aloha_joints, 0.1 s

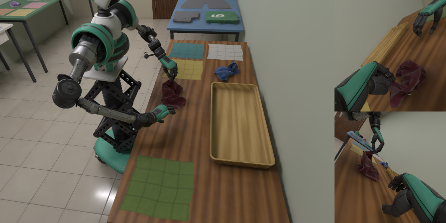R joints -18 81 -17 105 -10 35 61, 382 -264 851, 28 46 -85, 45 72 53, 49, tips 15 15 124, 21 79 126, 4 79 126, -13 80 122, -27 82 109. L joints 31 43 -59 136 18 -74 44, 362 27 901, 9 -4 -100, -87 49 -10, 0, tips 15 -57 117, 25 -59 126, 4 -52 124, -12 -50 121, -28 -52 110. Torso joints 294. Base. Camera 566 -1150 1680, -14 74 -66, 99 16 -3
[0.546, 0.753, -1.022, 2.367, 0.308, -1.297, 0.767, 0.00, 0.015, -0.057, 0.117, 0.025, -0.059, 0.126, 0.004, -0.052, 0.124, -0.012, -0.050, 0.121, -0.028, -0.052, 0.110, -0.308, 1.405, -0.290, 1.837, -0.170, 0.611, 1.058, 0.51, 0.015, 0.015, 0.124, 0.021, 0.079, 0.126, 0.004, 0.079, 0.126, -0.013, 0.080, 0.122, -0.027, 0.082, 0.109, 0.294, 0.000, 0.000, 0.000]

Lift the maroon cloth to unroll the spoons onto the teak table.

[0.579, 0.696, -1.011, 2.318, 0.307, -1.326, 0.771, 0.00, 0.019, -0.074, 0.106, 0.019, -0.035, 0.116, 0.005, -0.045, 0.120, -0.012, -0.050, 0.121, -0.028, -0.052, 0.110, -0.307, 1.404, -0.290, 1.836, -0.171, 0.612, 1.059, 0.51, 0.015, 0.014, 0.124, 0.021, 0.079, 0.126, 0.004, 0.080, 0.126, -0.013, 0.080, 0.122, -0.027, 0.082, 0.109, 0.294, 0.000, 0.000, 0.000]
